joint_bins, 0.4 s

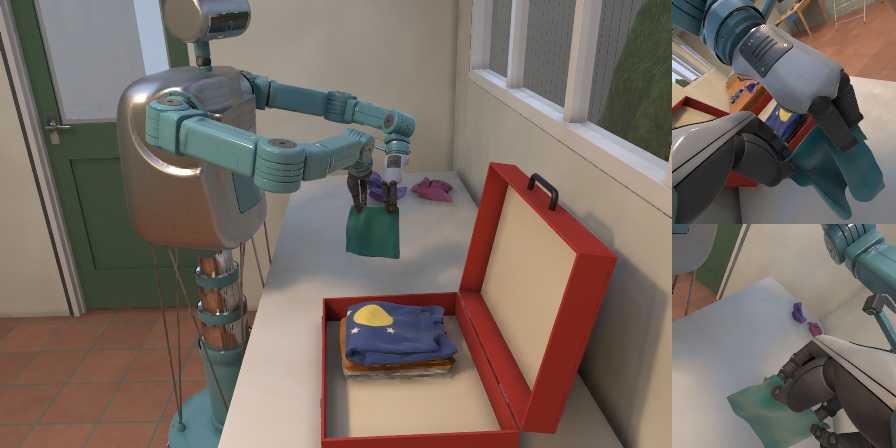R joints 83 29 -90 99 93 -51 -24, 419 -3 232, 0 0 -100, 0 100 0, 4, tips 14 38 123, 19 58 125, 4 58 124. L joints 79 18 -81 73 100 -61 -43, 504 -5 233, 0 0 -100, 0 100 0, 3, tips 18 -39 123, 20 -58 125, 4 -56 124. Torso joints 389. Base. Camera 605 -1357 749, -17 91 -38, 99 16 -5

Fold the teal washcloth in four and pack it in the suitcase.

128 128 128 128 128 128 128 0 128 128 128 128 128 128 128 128 128 128 128 128 128 128 128 128 0 128 128 128 128 128 128 128 128 128 128 146 27 118
